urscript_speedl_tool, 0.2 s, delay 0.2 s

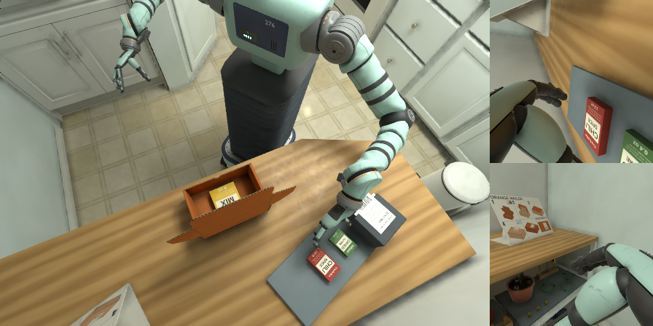R -382 671 583, 37 67 -64, -72 -24 -66, 81, tips 13 -10 103, 18 89 104, 3 90 105. L 260 726 79, 28 82 -50, 88 -1 48, 81, tips 13 19 99, 17 -97 99, 3 -98 100. Base. Camera 1662, 0 92 39, 100 0 0

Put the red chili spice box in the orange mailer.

speedl(in_tool([0.000, 0.002, 0.000, 0.00, 0.00, 0.00]), a=5) # right
rq_move(0) # right
set_thumb([0.000, 0.000, 0.000]) # right
set_index([0.000, 0.000, 0.000]) # right
set_middle([0.000, 0.000, 0.000]) # right
speedl(in_tool([-0.039, -0.101, 0.094, -0.23, -0.06, -0.37]), a=5) # left
rq_move(0) # left
set_thumb([0.000, 0.000, 0.000]) # left
set_index([0.000, 0.000, 0.000]) # left
set_middle([0.000, 0.000, 0.000]) # left
set_base([0.000, 0.000, 0.00])
